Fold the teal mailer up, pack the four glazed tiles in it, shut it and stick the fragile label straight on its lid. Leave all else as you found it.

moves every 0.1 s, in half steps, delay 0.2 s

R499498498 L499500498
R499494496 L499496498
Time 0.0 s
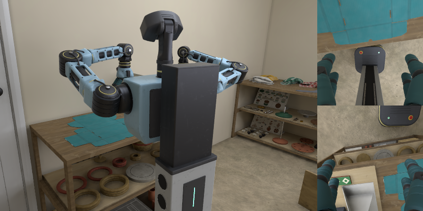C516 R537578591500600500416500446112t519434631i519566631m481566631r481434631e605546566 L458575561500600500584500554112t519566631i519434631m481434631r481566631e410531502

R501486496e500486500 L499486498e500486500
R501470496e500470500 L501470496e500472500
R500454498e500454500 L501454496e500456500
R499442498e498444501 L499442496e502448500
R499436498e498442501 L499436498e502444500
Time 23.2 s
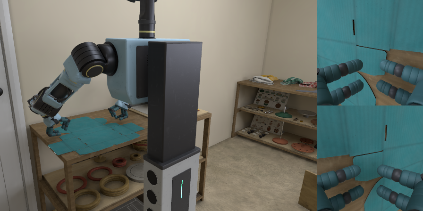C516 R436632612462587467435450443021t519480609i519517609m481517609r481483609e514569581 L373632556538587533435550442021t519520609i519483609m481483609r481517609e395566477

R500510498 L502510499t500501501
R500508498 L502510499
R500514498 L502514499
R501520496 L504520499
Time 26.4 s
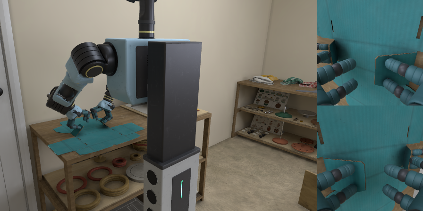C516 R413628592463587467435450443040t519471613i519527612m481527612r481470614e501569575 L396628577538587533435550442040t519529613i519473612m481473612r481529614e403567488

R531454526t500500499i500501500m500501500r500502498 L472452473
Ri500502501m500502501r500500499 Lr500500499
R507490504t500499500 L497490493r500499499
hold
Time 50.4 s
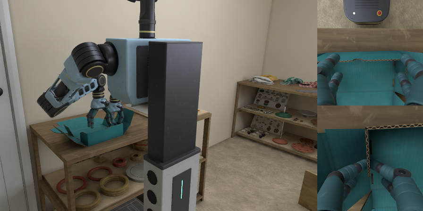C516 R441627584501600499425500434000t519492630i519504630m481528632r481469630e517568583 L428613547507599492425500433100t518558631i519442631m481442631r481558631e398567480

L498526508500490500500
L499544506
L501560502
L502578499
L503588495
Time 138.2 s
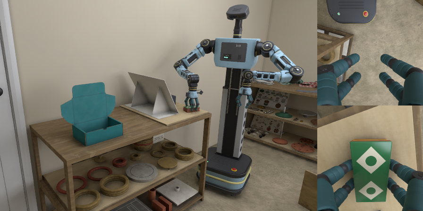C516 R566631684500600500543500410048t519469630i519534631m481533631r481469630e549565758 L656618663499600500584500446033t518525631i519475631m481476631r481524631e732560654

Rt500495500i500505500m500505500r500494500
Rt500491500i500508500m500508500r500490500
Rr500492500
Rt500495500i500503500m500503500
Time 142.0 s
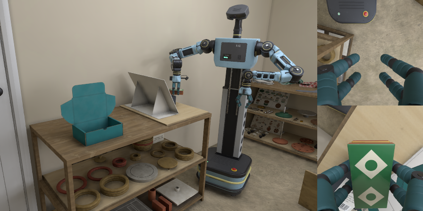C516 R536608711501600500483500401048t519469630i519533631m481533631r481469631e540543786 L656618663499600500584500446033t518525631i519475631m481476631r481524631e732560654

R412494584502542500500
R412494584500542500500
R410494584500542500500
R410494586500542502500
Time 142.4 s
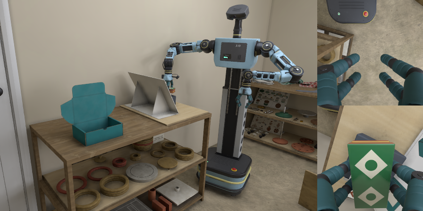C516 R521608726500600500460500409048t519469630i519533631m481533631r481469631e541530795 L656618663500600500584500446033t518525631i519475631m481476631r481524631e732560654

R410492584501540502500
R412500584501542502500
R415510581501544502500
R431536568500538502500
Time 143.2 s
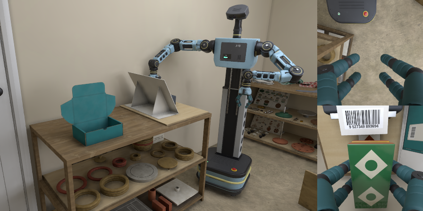C516 R493615751500600499424500435048t519469630i519533631m481533631r481469631e542522798 L656618663500600500584500446033t518525631i519475631m481476631r481524631e732560654

R512552491
R518538486
R520528484
R516518485
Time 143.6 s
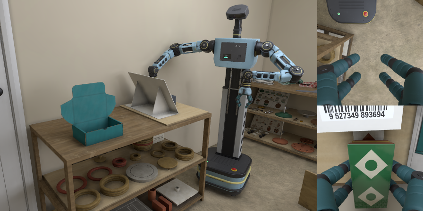C516 R492627751500600500424500435048t519469630i519533631m481533631r481469631e541532796 L656618663500600500584500446033t518525631i519475631m481476631r481524631e732560654

R512512491500500500500
R507506496
hold
hold
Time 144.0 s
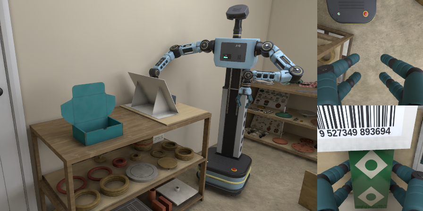C516 R495631749500600500424500436048t519469630i519533631m481533631r481469631e541535795 L656618663500600500584500446033t518525631i519475631m481476631r481524631e732560654

hold
R502496500500500500500
hold
Rt499525493i500458482m500458482
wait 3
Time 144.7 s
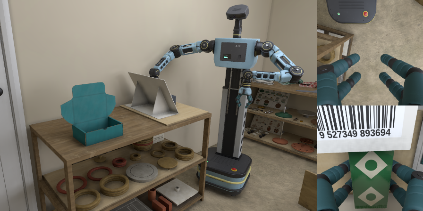C516 R495631749499600500424500436048t519469630i519533631m481533631r481469631e541535795 L656618663500600500584500446033t518525631i519475631m481476631r481524631e732560654

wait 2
Rt500523494i500461485m500461485r500537485
Rt500511498i500481496m500481496r500518496
Rt500499500i500501500m500501500r500499500
Rt500497500i500503500m500503500r500497500
Rt500496500i500504500m500504500r500496500
Rt500491500i500508500m500508500r500491500
hold
Rt500495500i500504500m500504500r500494500
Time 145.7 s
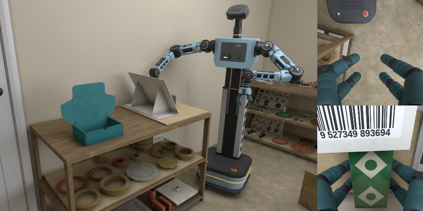C516 R495631749500600500424500436055t518465630i519537631m481537631r481465631e541535795 L656618663500600500584500446033t518525631i519475631m481476631r481524631e732560654

Rr500498500
Rt500500501
R502500500
R502508500
R504522499
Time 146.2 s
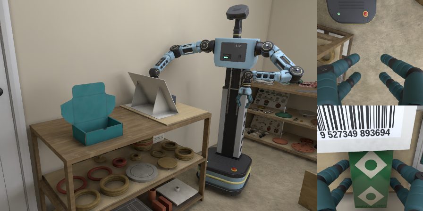C516 R495631749500600500424500436067t518458631i519542631m481542631r481459631e541535795 L656618663500600500584500446033t518525631i519475631m481476631r481524631e732560654

R504522499
R504514501
R502504500500500500500
hold
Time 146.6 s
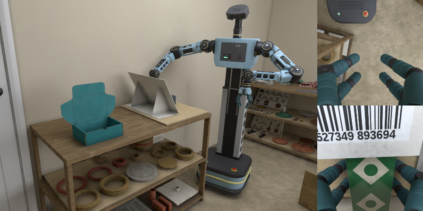C516 R495634749500600500424500436067t518458631i519542631m481542631r481459631e542538794 L656618663500600500584500446033t518525631i519475631m481476631r481524631e732560654

R502504500
Rt500502500i500497500m500497500r500503500
Rt500512500i500488500m500488500r500512500
Rr500512500
Rt500512500i500489500m500488500r500506500
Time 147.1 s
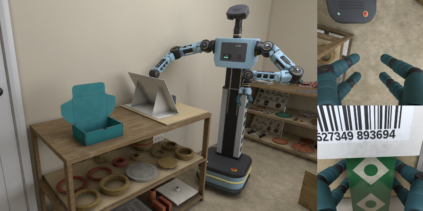C516 R495634749500600500424500436067t518458631i519541631m481541631r481459631e542538794 L656618663500600500584500446033t518525631i519475631m481476631r481524631e732560654

Rt500505500i500501500m500500499r500499500
Rt500509499i500487498m500487498r500514498
Rt500522494i500468490m500468490r500534489
Rt500533488i500452478m500452478r500548477
Rt500533488i500452477m500452477r500548476
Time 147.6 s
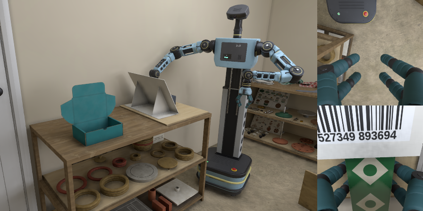C516 R495634749500600500424500435052t518466631i519534631m481534631r481466631e542538794 L656618663499600500584500446033t518525631i519475631m481476631r481524631e732560654

R499498504t500531489i500454478m500454478r500546478
R496492507t500529490i500455480m500455480r500544480
R490482514t500528491i500456481m500456481r500543481
R488470518t500527491i500457481m500457481r500542481
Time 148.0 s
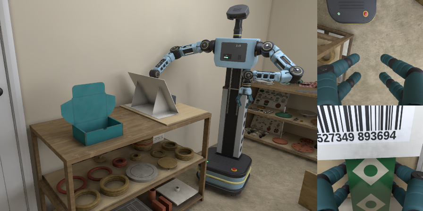C516 R495634749500600500424500436048t518468630i519532631m481533631r481468630e542538794 L656618663499600500584500446033t518525631i519475631m481476631r481524631e732560654

R490450516i500458482m500458482r500542482
R495428511
R499404506r500541482
R501384502
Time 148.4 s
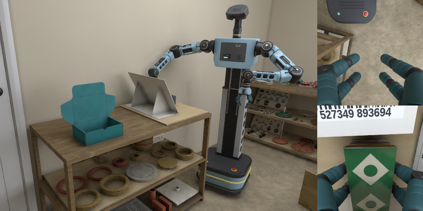C516 R493631751500600500424500435048t518468630i519532631m481533631r481469631e541535795 L656618663500600500584500446033t518525631i519475631m481476631r481524631e732560654

R515386489500484500500
R531402472500462498500
R553436451500440498500
R569464436500424498500
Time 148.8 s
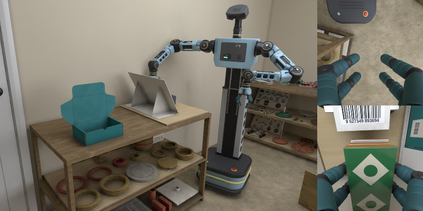C516 R492613751499600500425499434048t518468630i519532631m481533631r481469630e542521798 L656618663500600500584500446033t518525631i519475631m481476631r481524631e732560654

R577486426500414500500
R581494425500410500500
R586496432500408500500
R592496442500410500500
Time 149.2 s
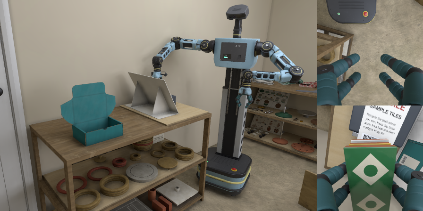C516 R502606741500600500458500409048t518468630i519532631m481533631r481469630e542518799 L656618663500600500584500446033t518525631i519475631m481476631r481524631e732560654

R599498456498410500500t501526492r500541483
R603498465499410498500
R607500472500410498500
R608500476500410498500
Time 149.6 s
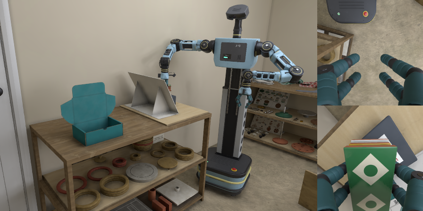C516 R517606731499600500511500401048t518468630i519532631m481533631r481468631e541522798 L656618663500600500584500446033t518525631i519475631m481476631r481524631e732560654

R610500477500410500500
R610500477500412500500
R610500477500412500500
R608500476500410498500
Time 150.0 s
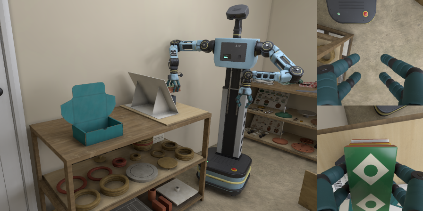C516 R536607726499600500562500421048t519468630i519532631m481533631r481468631e541524797 L656618663500600500584500446033t518525631i519475631m481476631r481524631e732560654

R606504476500410498500
R607508474500410498500
R604516469498410500500
R601524464498412500500
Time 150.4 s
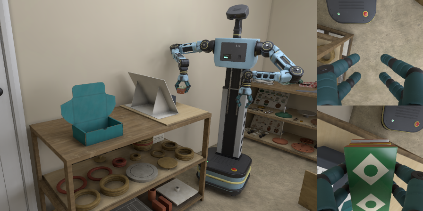C516 R554608721500600500594500465048t519468630i519532631m481533631r481468631e541534794 L656618663500600500584500446033t518525631i519475631m481476631r481524631e732560654

R598530459498412500500
R596534459500412500500
R585530463500420500500
R571524469500434500500
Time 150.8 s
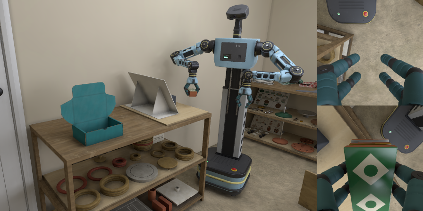C516 R571612715500600500598500518048t519468630i519532631m481533631r481468631e543550786 L656618663500600500584500446033t518525631i519475631m481476631r481524631e732560654

R548514480500456500500
R527506492
R508500500498492500500
hold
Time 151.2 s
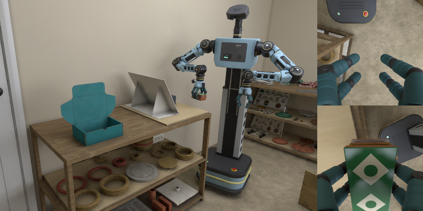C516 R584617709500600500582500557048t519468630i519532631m481533631r481468631e547561776 L656618663500600500584500446033t518525631i519475631m481476631r481524631e732560654

hold
hold
R502496500
B501503500
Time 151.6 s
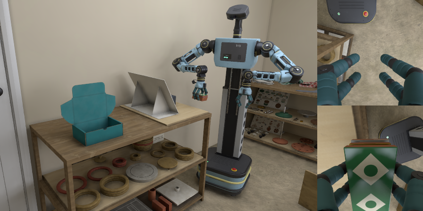C516 R585618709500600500580500560048t519468630i519532631m481533631r481468631e547562776 L656618663500600500584500446033t518525631i519475631m481476631r481524631e732560654

B504511500
B508521500
B512530500
B515539500
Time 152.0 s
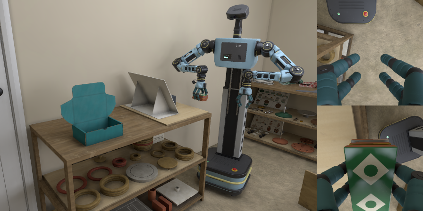C516 R586618708500600499580500560048t519468630i519532631m481533631r481468631e549562774 L657618662500600499584500446033t518525631i519475631m481476631r481524631e733560653

B517547500
B520553499
B522558499
B523561500
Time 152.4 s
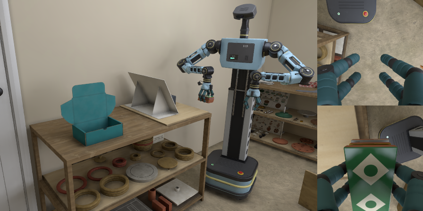C516 R596618694500600499580500559048t519468630i519532631m481533631r481468631e559562760 L667618648500600500584500446033t518525631i519475631m481476631r481524631e744560639

B524563500
B525564500
B524563499
B522560499
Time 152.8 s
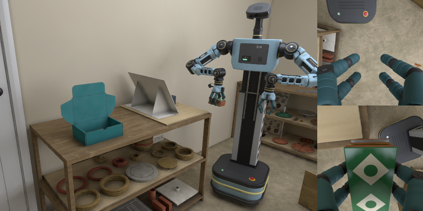C516 R613618672500600499580500559048t519468630i519532631m481533631r481468631e575562739 L684618626500600500584500446033t518525631i519475631m481476631r481524631e760560617

B521556500
R499496506500500500500 B519550500
B516543500
R497496503 B513535500
